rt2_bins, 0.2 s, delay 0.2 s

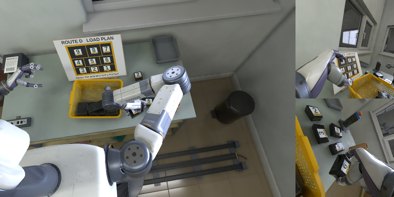R 346 -235 93, -28 -8 -96, 37 -93 -3, 75, tips 15 3 124, 23 93 125, 6 93 125, -10 43 56, -22 42 51. L 542 217 252, -1 -89 -46, -82 27 -50, 70, tips 15 -4 124, 24 -89 126, 6 -89 126, -10 -40 66, -21 -39 59. Base. Camera 46 -255 1052, 35 -6 -93, -15 -99 1

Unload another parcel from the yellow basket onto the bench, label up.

0 128 128 113 128 128 127 96 128 128 128 128 128 128 128 128 128 128 128 128 128 128 128 128 128 128 128 128 128 69 128 128 128 128 128 128 128 128 128 128 128 128 128 128 128 128 128 128
